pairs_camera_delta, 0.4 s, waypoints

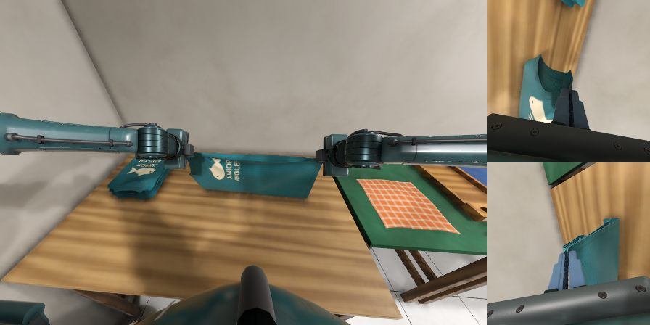R 255 -12 541, 5 6 100, -4 100 -6, 5. L -188 -32 564, 5 5 100, 5 -100 5, 4. Base. Head 3 39. Camera 1341, 0 -78 -63

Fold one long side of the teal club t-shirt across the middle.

R: position x=-4 y=+94 z=-9 rotation rx=+2.4 ry=+0.1 rz=+0.0 grip=-5 | L: position x=-4 y=+95 z=-8 rotation rx=+2.2 ry=+0.2 rz=-0.4 grip=-4 | base forward=+0 left=+0 turn_left=+0.0 | head pan=+0.2 tilt=+0.1
